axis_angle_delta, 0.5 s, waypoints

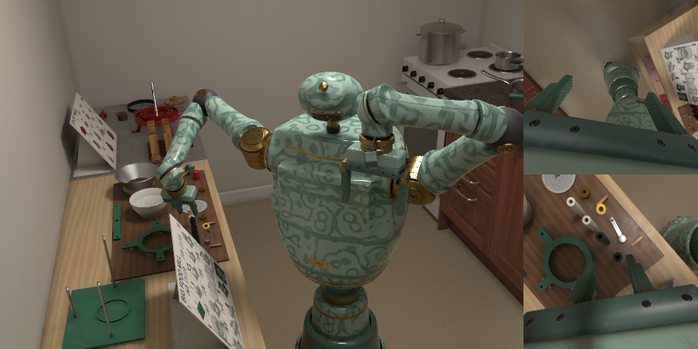R 95 -519 177, -39 -11 -91, -26 97 -1, 45. L 355 233 545, 7 0 -100, 0 -100 0, 110. Base. Camera 1330 595 1168, -74 -48 -47, -52 85 -6

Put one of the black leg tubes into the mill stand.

right position: -1.2 0.6 -3.0; rotation: -0.01 0.17 -0.99 4.3
left position: 0.1 0.0 0.0
base: 0.0 0.0 0.0
